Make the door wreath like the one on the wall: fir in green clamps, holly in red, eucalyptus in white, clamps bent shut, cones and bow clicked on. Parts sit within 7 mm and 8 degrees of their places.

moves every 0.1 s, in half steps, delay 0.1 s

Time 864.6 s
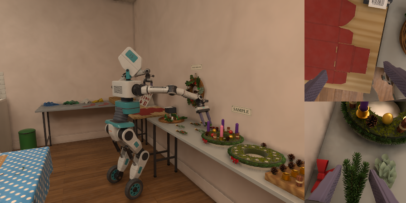C508 R626614681523587456409503458063e544531684 L485553865500600500564500423128e412504874

R411476574498512500500
R403494581500516502500e498484498
R404502587500524504500
R406502595500530504500
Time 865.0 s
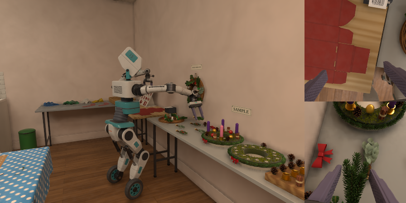C508 R609604696521587454406504466063e541527678 L485553865500600500564500423128e412504874

R406504599500536504500
R409504600502538504500
R411504600502542504500
R411502602500544502500e519496577
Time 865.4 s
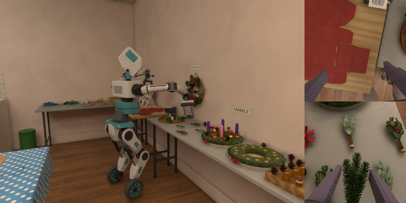C508 R591604714509587452401503486063e545525688 L485553865500600500564500423128e412504874

R413502604500546502500e515496579
R415502604502546502500e511500575
R415502604502546504500
R415500606502546502500
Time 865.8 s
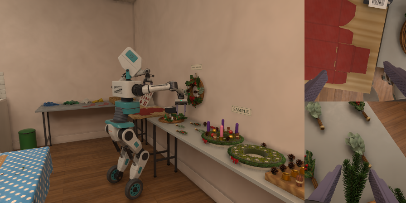C508 R570604739490587452403502524063e548525705 L485553866500600500564500423128e412504874

R415502606500546502500
R417500606500546502500
R417500606502546502500
R417500606502546500500e492506559
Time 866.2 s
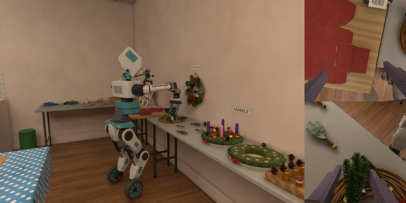C508 R552604762473587458417501555063e549527721 L485553865500600500564500423128e412504874

R417502606502546500500e490506559
R419502608502546502500e486504559
R421506604500542502500e484512555
R428510595500536500500e483516549
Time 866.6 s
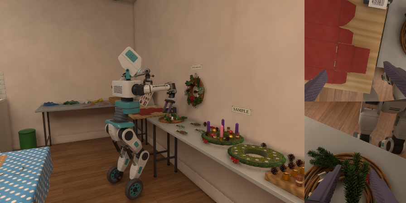C508 R533604786461587470440500580063e546529734 L485553865500600500564500423128e412504874

R447518570502524500500e486516537
R469524540502512500500e490512527
R487516519
R496504504500502500500
